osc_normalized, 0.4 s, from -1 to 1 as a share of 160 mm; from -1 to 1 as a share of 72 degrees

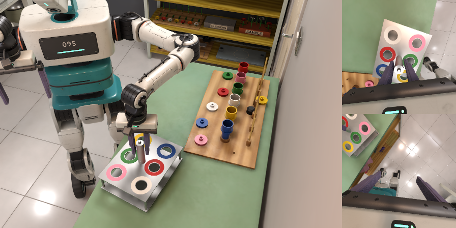R 341 -150 317, 0 0 -100, 0 -100 0, 128. L 516 195 146, 0 0 -100, -28 -96 0, 36. Base. Camera 1232 155 1055, -68 14 -72, 21 98 -1

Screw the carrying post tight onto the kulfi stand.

[0.000, 0.000, 0.000, 0.000, 0.000, 0.000, -1.00, -0.001, -0.003, -0.001, 0.002, -0.001, 0.619, 0.44, 0.000, 0.000, 0.000]
